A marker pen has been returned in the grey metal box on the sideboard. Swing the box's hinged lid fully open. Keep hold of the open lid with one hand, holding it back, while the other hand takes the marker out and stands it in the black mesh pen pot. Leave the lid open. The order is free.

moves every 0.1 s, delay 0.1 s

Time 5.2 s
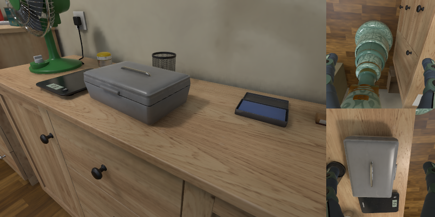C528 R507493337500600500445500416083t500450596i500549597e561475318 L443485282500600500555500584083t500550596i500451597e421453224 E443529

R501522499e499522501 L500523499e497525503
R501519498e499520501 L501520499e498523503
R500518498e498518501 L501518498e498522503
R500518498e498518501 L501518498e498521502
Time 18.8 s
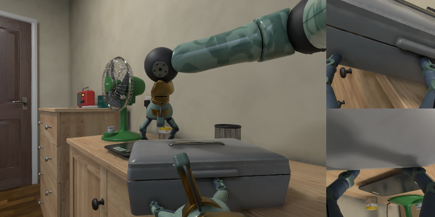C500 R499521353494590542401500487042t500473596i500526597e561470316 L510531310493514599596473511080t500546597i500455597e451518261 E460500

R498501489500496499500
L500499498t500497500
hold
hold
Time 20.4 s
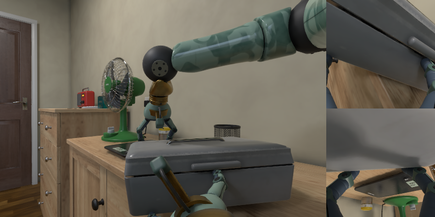C500 R498521350493590542401500483043t500473596i500526597e561470316 L510530308501516599585448508083t500548596i500447594e447521258 E460500

R500502498 L497495503500496494500t500488503i500521506
R500499500 L498495497497493497500t500479504i500526503
R500497502 L499496496494493497500t500472504i500534500
R499497505 L500497498493495498500
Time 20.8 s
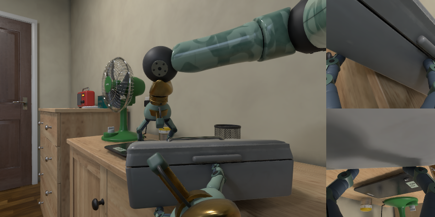C500 R498521351493591542401500483046t500472596i500528597e561470316 L510529307496518598581443514076t500547596i500461599e448522258 E460500

R499497505 L500497499493497499500t500484502i500520499
R499496504 L500497499494498498500t500497500i500506499
Rt500498500i500502500 Lt500524497i500473497
Lt500531496i500472498
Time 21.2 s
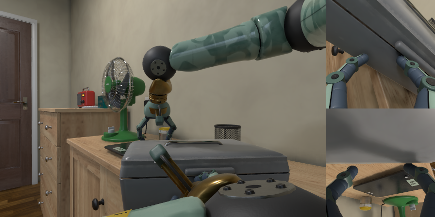C500 R497520353493591542402500483047t500471596i500529597e560469316 L510529307493527596579443521029t500522598i500482599e450523258 E460500

Lt500532493
Lt500525491
Lt500519491i500497499
R500499499 Lt500513493
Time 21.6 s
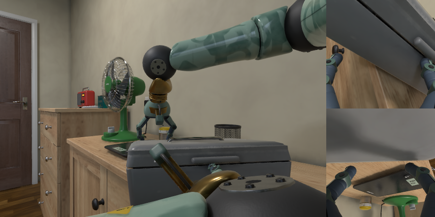C500 R497520353493591542402500482050t500469596i500530597e560469316 L510529307493528596579443522081t500547596i500456597e451523258 E460500

Lt500509495
L501498499501500500500t500495501i500507500
L501498499502500501500t500483503i500512500
L502500499504500502500t500483503i500512500
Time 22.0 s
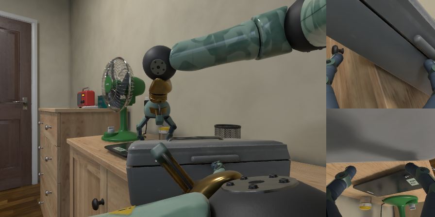C500 R497520353493591542402500482050t500469596i500530597e560469316 L510529307493527596580443522079t500548594i500458597e451523258 E460500

L501502499505499502500t500488501i500511500
R500499498 L501502499505499502500t500497500i500505500
R501500497500501500500 L501503499504499503500t500499500i500505500
R503500497 L502505498504500503500t500497500
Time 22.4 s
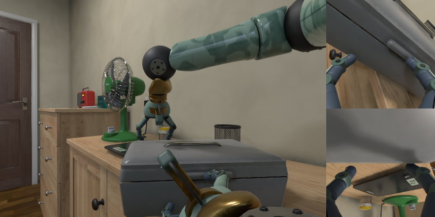C500 R497520353493591542402500483051t500469596i500531597e560469317 L511529307492520598581445518051t500532596i500470597e452523258 E460500

R504500497500502500500 L502505497504500503500t500502500i500503500
R504500497500502500500 L503504497504500503500t500494500i500518497
R504501497500502500500i500498500 L503503498505499503500t500497500i500501500
R504501496500502500500 L502501499505499503500t500494500i500507499
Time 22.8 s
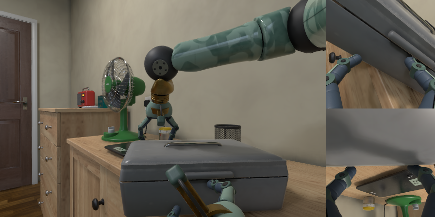C500 R499520353494591542401500485053t500469596i500533596e561469316 L512531306491515598584448516044t500531597i500475597e453523258 E460500

R504501496500502500500i500496501 L499499499504499503500t500500499i500492501
R503501495i500494501 L497498499504501503500t500501500
R503502494500501499500 L497499499503507502500
R502502493t500500501i500493501 L498499500501512501500
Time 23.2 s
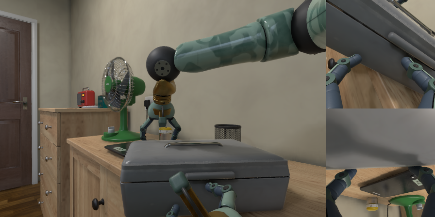C500 R500521352495591542401500489053t500470596i500533597e562470316 L512531307491507599586451511042t500527596i500474597e454523258 E460500

R501503492 L498499502500511500500i500499500
R501503493i500495500 L499499503500507500500
R502503493 L500499504500503499500
R502504492 L499499504
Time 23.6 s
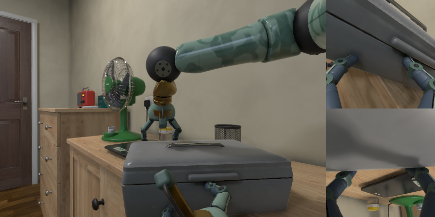C500 R500521351495590543401500489050t500469597i500530597e562470316 L511531308505507600587451499045t500528597i500472596e448520259 E460500

L499499504500500499500i500501501
R501504492
hold
hold
Ri500497499 L501498505501501496500t500507500i500492503
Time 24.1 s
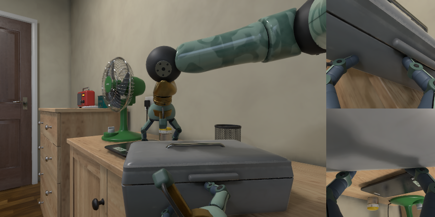C500 R500521351495590543401500489050t500469597i500529597e562470315 L511531308504508600586450500044t500528597i500473595e447520258 E460500

Rt500500499 L501497506501502491500t500510500i500487503
L501496507500502487500t500512500i500486503
Ri500498500 L500494507500502485500t500514499i500485502
L498493507501502486500t500516499i500487501
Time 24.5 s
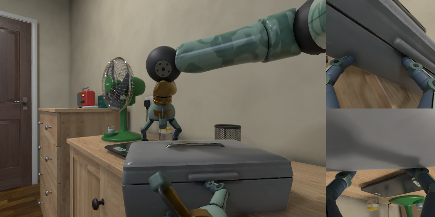C500 R500521351495590543401500489049t500469596i500529596e562470316 L512532308506509599581441500048t500527597i500468596e447522257 E460500

Ri500498500 L497493507501501488500t500518498i500489500
R502504492 L498495507502501493500t500518497i500489500
R500499498500500500500i500499500 L500499499500500501500t500518496i500489500
Rt500500501 Lt500518496
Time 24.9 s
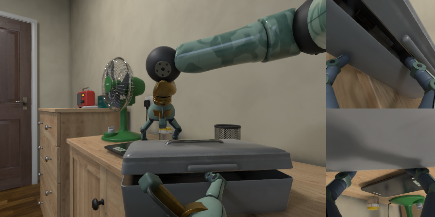C500 R500521351495590543401500489049t500469596i500529596e562470315 L512530308508509599571429501057t500532597i500464596e446524256 E460500

Ri500499501 Lt500513497i500496500
Li500506500
L500499499t500506498i500508500
R500500498 Lt500499501i500506502
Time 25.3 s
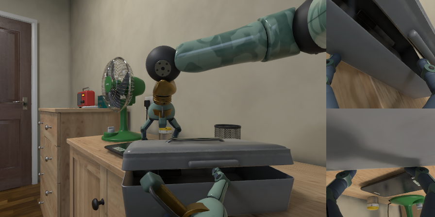C500 R500521351495590543401500489050t500469597i500529597e562470316 L512531308508510599573431501079t500544595i500455596e446523256 E460500

Re497494500 Lt500478502i500527503
Ri500500499e495488499 Lt500463497i500547494
Ri500501500e493483498 Lt500461491i500555485
Ri500501500e491479497 Li500545481
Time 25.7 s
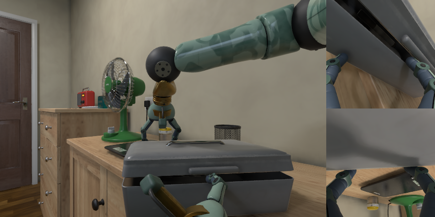C500 R500521351495590543401500489049t500469597i500529597e561468315 L512531308508510599573431501045t500524596i500468599e446523256 E460500

Re489477496 Lt500526503i500471502
R500494500500501500500t500504500i500496500e489480496 L501497497498499499500t500511505i500481506
R499485504499503500500e492484496 L502493495491497498500i500484505
R500479504497507500500t500504500e493488497 L504489495487497497500t500501501
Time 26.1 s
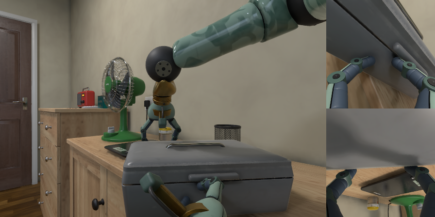C500 R500520351495590543401500489049t500470597i500529597e558459313 L512531308507511599572431502024t500518595i500483597e447523256 E460500

R500480499496512501500t500511498i500483497e494491498 L503489495487499496500t500504502
R501483494496515501500t500501500i500499500 L502490496491501494500t500507502
R503486492495517501500 L502491499494501491500t500509502
R504488491495517502500 L502492501496500489500t500506501
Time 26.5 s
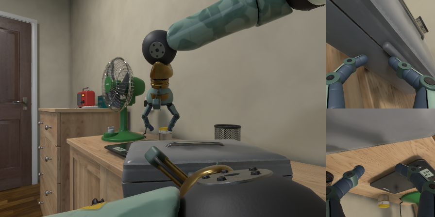C500 R500512352501592538400499505030t500478596i500519596e556454312 L513527306507527596568428516023t500515596i500482597e448523257 E460500

R506488490496517502500t500498500i500504500 L502492500497500489500t500501500
R508488489497517502500 L502492500498500489500t500498500
R509489487497517502500 L502491500498500488500
R511489486497517502500 L502491500498500488500
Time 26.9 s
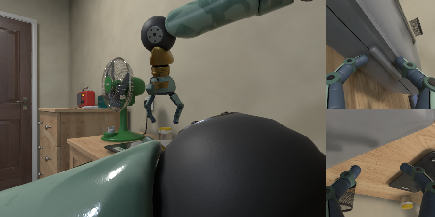C500 R502508349507595532404497528041t500474597i500525597e556452310 L514524307511531594557420519028t500521597i500482597e449524256 E460500

R513489486498517503500 L502491500498500489500
R514489485499517504500 L502491501498499489500
R516490484499517504500 L502491501497499489500
R518490483498517504500 L501490502498500489500i500503500
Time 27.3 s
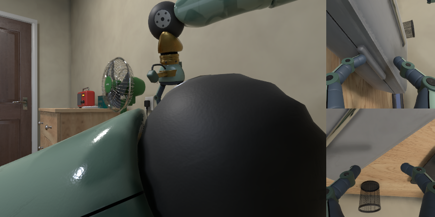C500 R508504343510596526414495551041t500474597i500526597e562451307 L515521308516532593543412522028t500519597i500480597e449526256 E460500

R519489483498517504500 L500489503500501491500
R520488482499517505500 L500489502501501492500i500501500
R521488481500517505500 L500489502502501492500
R522488480500517505500 L499490502502501493500
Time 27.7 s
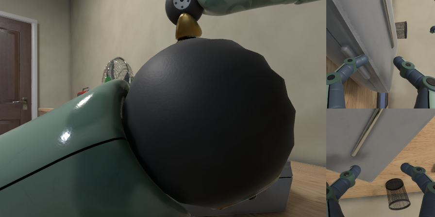C500 R516499335509597521433491574041t500474597i500526597e571456303 L515516309522530593528407524026t500519597i500482597e450526255 E460500

R522487480499516506500e523523489 L498490502501502493500
R522487480499516506500e521511482 L499489503501502492500
R523486479500516506500e520496471 L499487505501502492500
R523485478500517507500e519492465 L498485507501502493500
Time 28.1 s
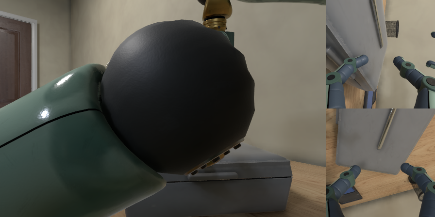C500 R525495328506598518452487587041t500474597i500526597e581463297 L515512311527526593519404522026t500519597i500482597e449527254 E460500

R523485479500517507500 L498483509501502493500
R522485480500516506500 L498482510501501493500
R519486481500514505500 L498483510500501493500
R514489485500510504500 L498486509500502493500
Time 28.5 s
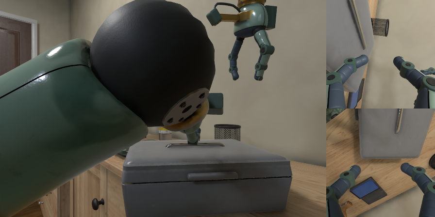C500 R536488319500599517479483596041t500474597i500526597e589460281 L514505315532521592507402520026t500519597i500482597e448525256 E460500

R507494492501505502500 L498489508501502493500
L498492505501502494500
R499499499500500500500
L500499499500500499500
